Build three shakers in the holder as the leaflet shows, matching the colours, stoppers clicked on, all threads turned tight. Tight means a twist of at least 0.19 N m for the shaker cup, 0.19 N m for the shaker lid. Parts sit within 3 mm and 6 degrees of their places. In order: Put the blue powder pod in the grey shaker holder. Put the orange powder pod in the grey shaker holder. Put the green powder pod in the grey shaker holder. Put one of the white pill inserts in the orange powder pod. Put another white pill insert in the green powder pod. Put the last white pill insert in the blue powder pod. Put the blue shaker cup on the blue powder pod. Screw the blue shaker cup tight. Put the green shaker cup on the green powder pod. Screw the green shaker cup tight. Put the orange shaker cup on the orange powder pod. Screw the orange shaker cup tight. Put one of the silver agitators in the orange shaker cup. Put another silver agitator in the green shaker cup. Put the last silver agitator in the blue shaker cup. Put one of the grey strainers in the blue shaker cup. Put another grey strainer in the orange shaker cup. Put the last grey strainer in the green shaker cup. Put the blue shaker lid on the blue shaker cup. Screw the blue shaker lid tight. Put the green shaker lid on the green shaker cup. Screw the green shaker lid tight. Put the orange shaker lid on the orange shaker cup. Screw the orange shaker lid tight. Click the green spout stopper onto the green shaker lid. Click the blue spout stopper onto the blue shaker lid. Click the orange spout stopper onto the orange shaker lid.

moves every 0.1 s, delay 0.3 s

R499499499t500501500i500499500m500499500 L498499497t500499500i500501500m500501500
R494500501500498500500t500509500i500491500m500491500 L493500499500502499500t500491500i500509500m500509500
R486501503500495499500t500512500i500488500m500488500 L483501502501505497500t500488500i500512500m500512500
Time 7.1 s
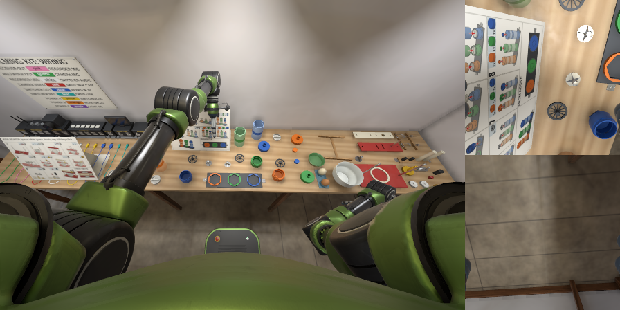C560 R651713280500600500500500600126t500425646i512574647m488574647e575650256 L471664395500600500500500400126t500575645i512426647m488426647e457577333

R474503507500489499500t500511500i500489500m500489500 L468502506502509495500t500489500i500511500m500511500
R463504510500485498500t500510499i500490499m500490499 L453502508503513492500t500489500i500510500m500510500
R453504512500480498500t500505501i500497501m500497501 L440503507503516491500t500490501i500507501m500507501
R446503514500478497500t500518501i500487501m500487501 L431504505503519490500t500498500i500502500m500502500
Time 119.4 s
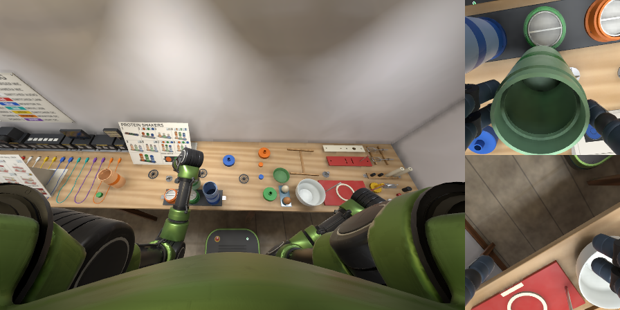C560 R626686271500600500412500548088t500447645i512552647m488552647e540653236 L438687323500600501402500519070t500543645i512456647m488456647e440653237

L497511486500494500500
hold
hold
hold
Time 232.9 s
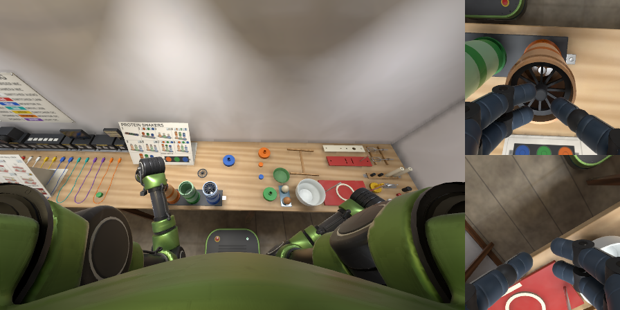C560 R626687272500600501412499548016t500483645i512516647m488516647e540653236 L405682315501600501400501507014t500516645i512485646m488485647e444653234

L547516545499502500500t500504500
L547523545500502500500
L546527544500502500500
L545530543500502500500
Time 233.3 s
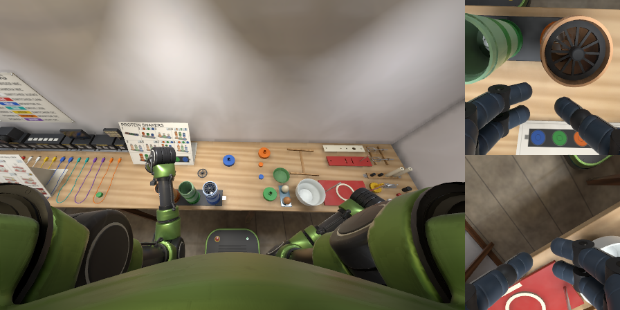C560 R626687272500600500412499548016t500483645i512516647m488516647e540653236 L417683327501600500400501509023t500521646i512481647m488481647e441654243

L544533542500502500500
L542537540
L538543537501502500500
L534549533
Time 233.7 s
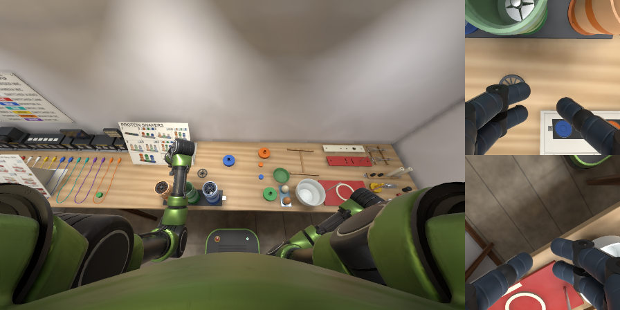C560 R626687272500600500412499548016t500483645i512516647m488516647e539653236 L432693342500600499401500511024t500521645i512481647m488480647e442653255

L527551525
L518548517
L510537508
L504522503
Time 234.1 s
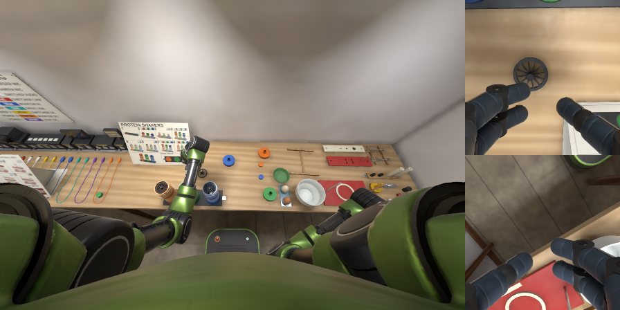C560 R626687272500600500412499548016t500483645i512516647m488516647e539653236 L443708352499600499401499512024t500521645i512481647m488480647e445651265

L501510500
hold
L500501499500501500500
hold
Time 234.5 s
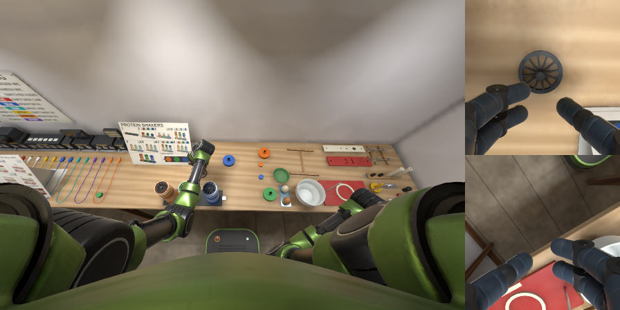C560 R626687272500600500412499548016t500483645i512516647m488516647e539653236 L445716354500600500401500512024t500521645i512481647m488480647e446650268

hold
hold
L499511498
L498524497500499499500
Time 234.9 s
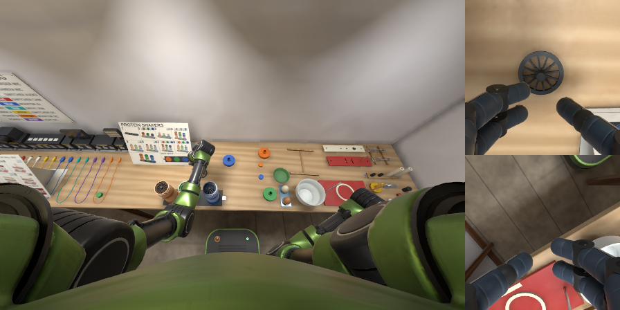C560 R626687272500600500412499548016t500483645i512516647m488516647e539653236 L445716354500600500401500513024t500521645i512481647m488480647e446650268

L498537497
L498543497
L499540498
L500533498501500500500
L500521498
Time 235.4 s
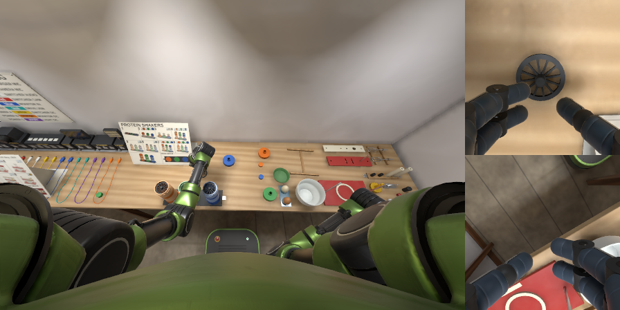C560 R626687272500600501412499548016t500483645i512516647m488516647e539653236 L444724354500600499401500513024t500521645i512481647m488480647e446650269

L500511499
hold
hold
hold
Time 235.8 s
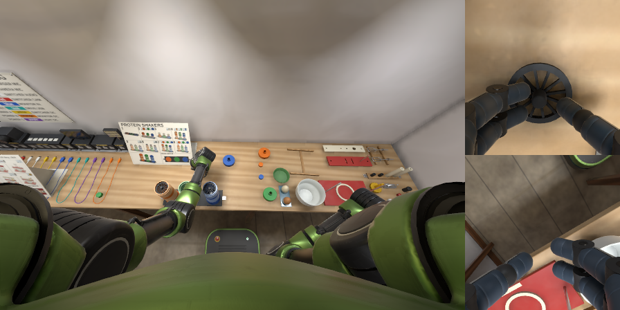C560 R626687272500600500412499548016t500483645i512516647m488516647e539653236 L444734353500600500401500512024t500521645i512481647m488480647e446649271

Lt500496500i500505500m500505500
Lt500495500i500506500m500506500
hold
Lt500495500i500506500m500506500
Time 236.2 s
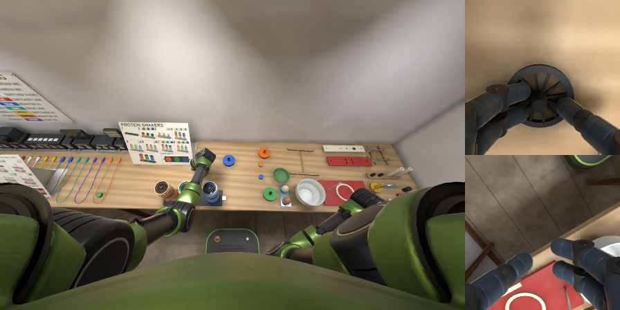C560 R626687272500600500412499548016t500483645i512516647m488516647e539653236 L444734354500600500401500513023t500521645i512481647m488481647e446649271

Lt500495500i500506500m500506500
Lt500495500i500506500m500506500
Lt500495500i500506499m500506499
Lt500501500i500502499m500506499
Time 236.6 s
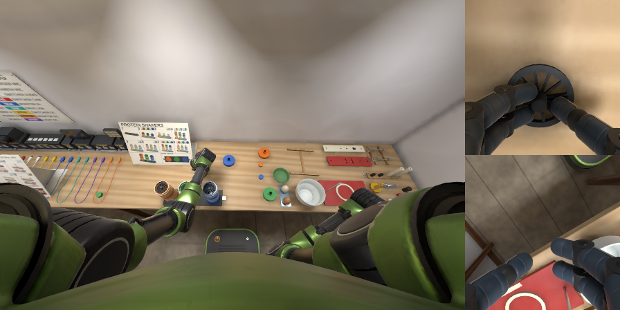C560 R626687272500600500412499548016t500483645i512516647m488516647e539653236 L444734354500600500401500513009t500514645i512488647m488488647e446649271

Lt500496498i500504498m500503498
Lt500492496i500506497m500505497
Lt500489495i500507497m500505497
Lm500506498
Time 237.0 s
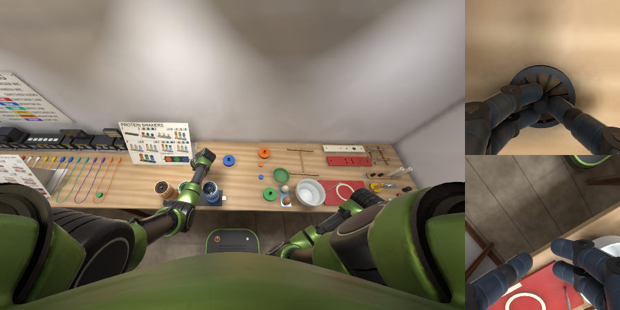C560 R626687272500600500412499548016t500483645i512516647m488516647e539653236 L444734354500600500401500513005t500514646i512492647m488492647e446649271

Lt500492497
Lm500507497
hold
hold
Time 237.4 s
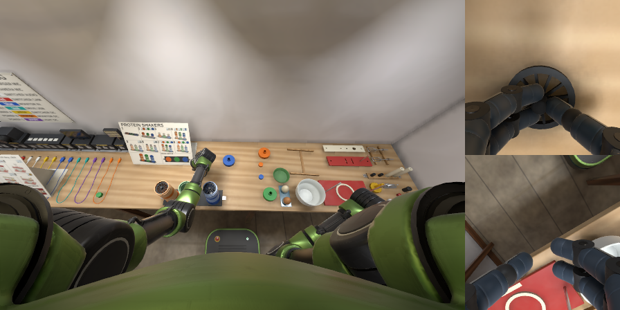C560 R626687272500600500412499548016t500483645i512516647m488516647e539653236 L444734354500600500401500513002t500511644i512492646m488491646e446649271

L499490499i500507497m500507497
L499479499t500491496
L499466498m500508497
L500456498
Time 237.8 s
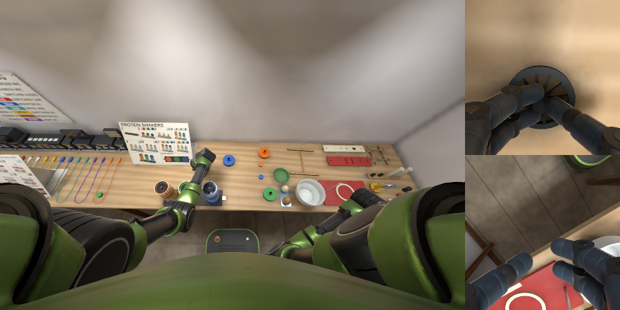C560 R626687272500600500412499548016t500483645i512516647m488516647e539653236 L444734353500600500401500513002t500511644i512493646m488491646e446649271

L499445495
L499436494
L498430490500501500500
L497429486
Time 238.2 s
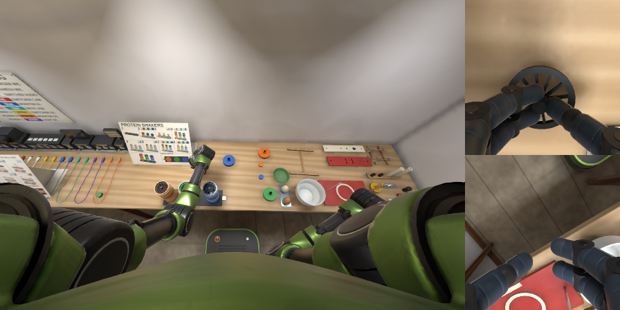C560 R626687272500600500412499548016t500483645i512516647m488516647e539653236 L444722353500600500401500513002t500511644i512493646m488491646e446650267

L495429480499502500500
L493432473499503499500
L491438464499504499500
L488447453499505499500
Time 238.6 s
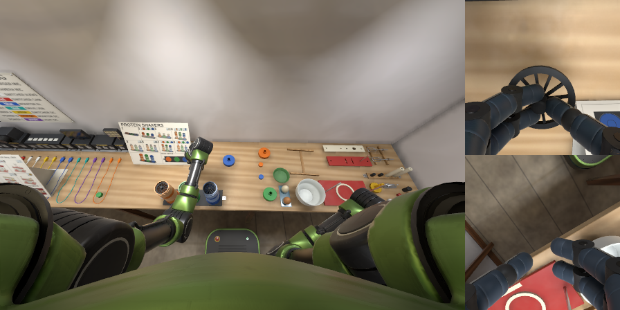C560 R626687272500600500412499548016t500483645i512516647m488516647e539653236 L443698349500600501401500514002t500511644i512493646m488491646e445652262

L486460443500505499500
L484474435500506499500
L483487431500507499500
L484498432499507499500
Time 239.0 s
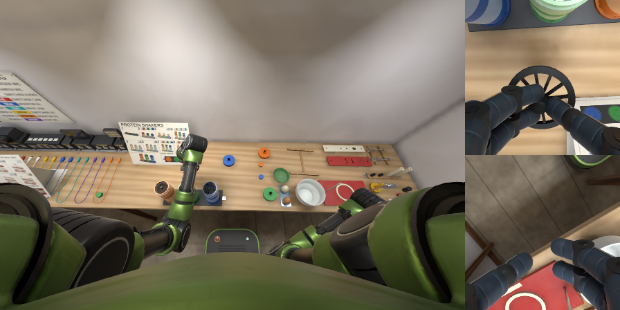C560 R626687272500600500412499548016t500483645i512516647m488516647e539653236 L440683337501600501402501518002t500511644i512493646m488491646e443653253

L487509446
L491517463499503500500
L495516480
hold
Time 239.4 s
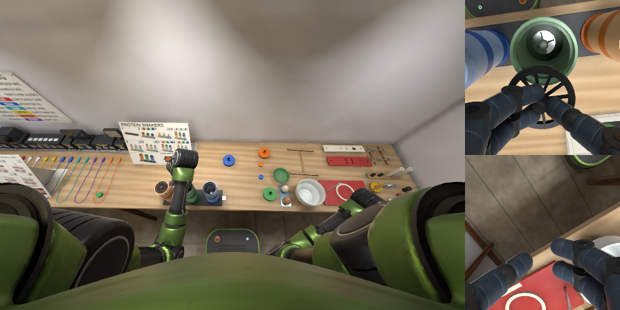C560 R626687272500600501412499548016t500483645i512516647m488516647e540653236 L436681318503600500403502525002t500511644i512493646m488491646e439653233

hold
hold
hold
hold
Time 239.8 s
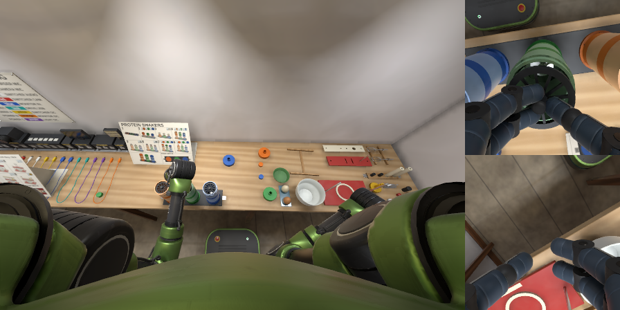C560 R626687272500600500412499548016t500483645i512516647m488516647e540653236 L435685313502600500403502526002t500511644i512493646m488491646e439652226

L500501499500500499500
L500503499501500498500
L500508500
L499512499
L499515499
L499515499
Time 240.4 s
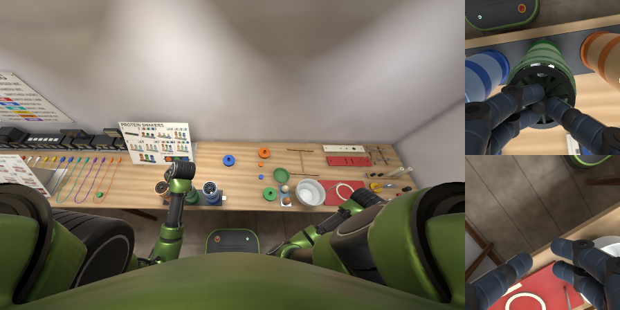C560 R626687272500600500412499548016t500483645i512516647m488516647e540653236 L435686313504600500404503526002t500511644i512493646m488491646e439652226

L500512499
hold
hold
hold
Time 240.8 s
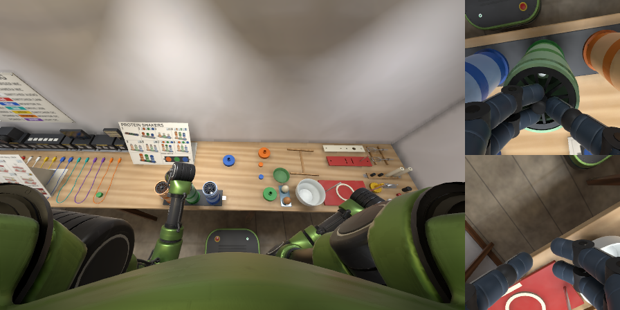C560 R626687272500600500412499548016t500483645i512516647m488516647e540653236 L435690313504600500404504526002t500511644i512493646m488491646e438652224

hold
Lt500494498i500505498m500506497
Lt500498499i500502499m500502499
Lt500501500i500499500m500499500
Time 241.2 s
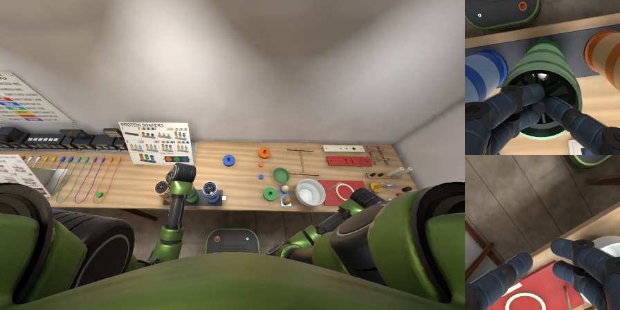C560 R626687272500600501412499548016t500483645i512516647m488516647e539653236 L435691313504600501404504526004t500512644i512492646m488490646e438652224

Lt500502500i500498500m500498500
Lt500503500i500496500m500497500
Lt500504500i500496500m500496500
Li500496500
Lt500503500
L499498500t500503500i500499500
L499490500
L499480500
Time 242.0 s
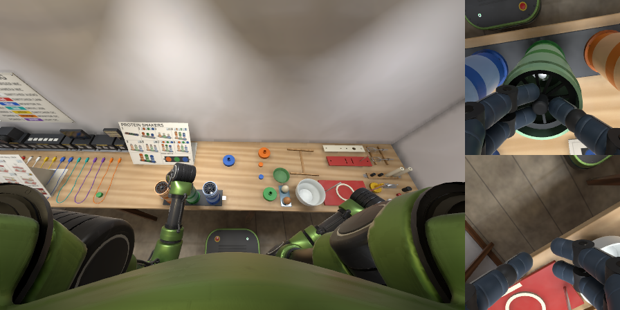C560 R626687272500600500412499548016t500483645i512516647m488516647e539653236 L435691313504600501404504526011t500515644i512488646m488487646e438652224

L500470503500502500500t500499501i500497500m500498500
L502466508500504500500t500499501
L506471524500509500500
L511481540500515501500t500505500i500494500m500494500
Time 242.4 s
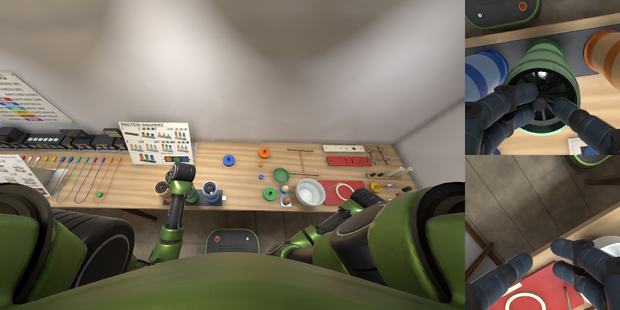C560 R626687272500600500412499548016t500483645i512516647m488516647e540653236 L435688313504600501404504526014t500517644i512487646m488486646e439652225

L518495552501520501500t500513500i500486500m500486500
L524508556501523501500t500521500i500479500m500479500
L530519555501524501500t500526500i500474500m500474500
L534525552501525501500t500528500i500472500m500472500
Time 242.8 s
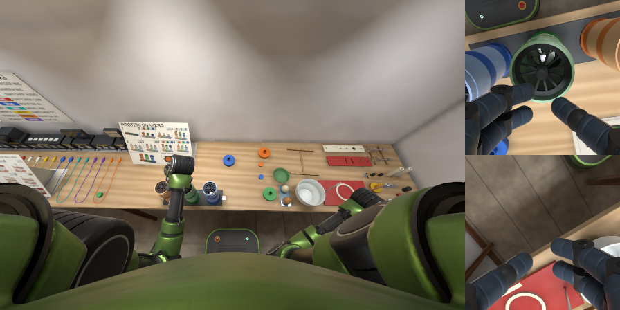C560 R626687272500600501412499548016t500483645i512516647m488516647e540653237 L437679321504600500407503536019t500519645i512482646m488482646e440653236

L539530548501525500500t500525500i500474500m500474500
L542532545501525500500
L544534542502524500500
L546536540502524500500
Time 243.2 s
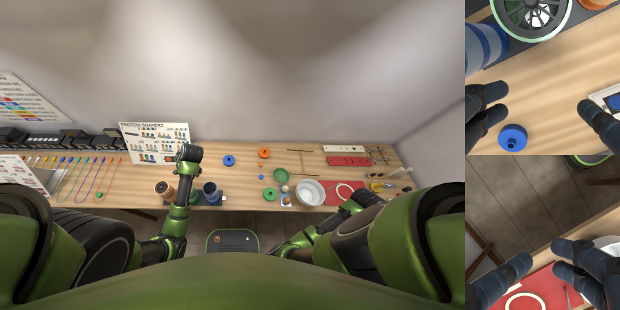C560 R626687272500600500412499548016t500483645i512516647m488516647e539653236 L447686340502600499421502561087t500553646i512449647m488449647e442654248

L547537538502524500500
L549537537501524500500
L549536537501524500500
L548536538501524500500
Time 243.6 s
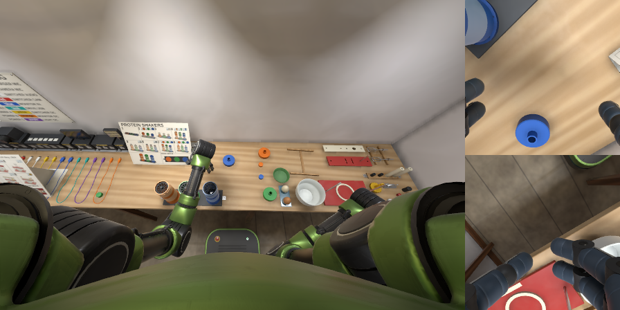C560 R626687272500600500412499548016t500483645i512516647m488516647e539653236 L461697353501600499439501580103t500560645i512440647m488440647e445652257

L547536539501524500500
L545536538501524500500
L538531534501521500500
L530525528501517499500
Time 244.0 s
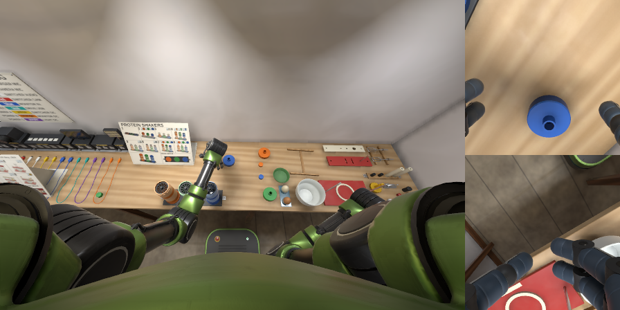C560 R626687272500600500412499548016t500483645i512516647m488516647e539653236 L474707364500600499459501591103t500561645i512440646m488440647e451649269

L519515518
L510508508501506499500
L503503502
hold
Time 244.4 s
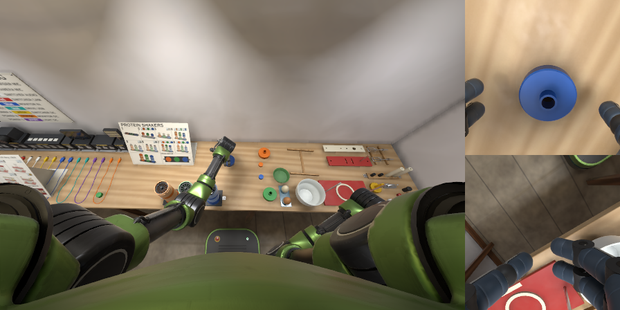C560 R626687272500600500412499548016t500483645i512516647m488516647e539653236 L486716374500600499480501598103t500561645i512440646m488440647e456645280

hold
hold
hold
hold
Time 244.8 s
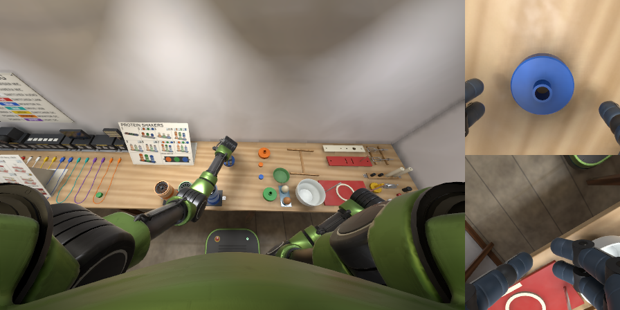C560 R626687272500600501412499548016t500483645i512516647m488516647e539653236 L487718376500600500483500599103t500561645i512440646m488440647e457644281

hold
L498499499
hold
hold
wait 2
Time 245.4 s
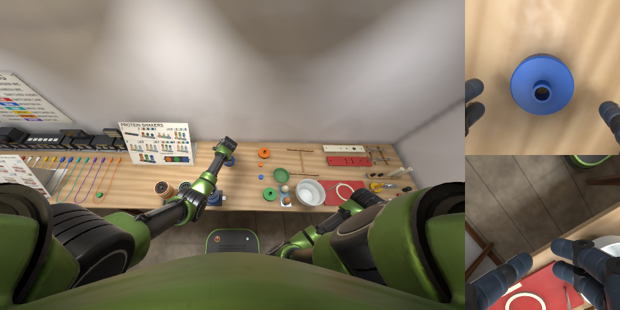C560 R626687272500600500412499548016t500483645i512516647m488516647e539653236 L487718376500600500483500599103t500561645i512440646m488440647e457644280

L503510500
L507522501
L507534501500499500500
L506539501
L502537500
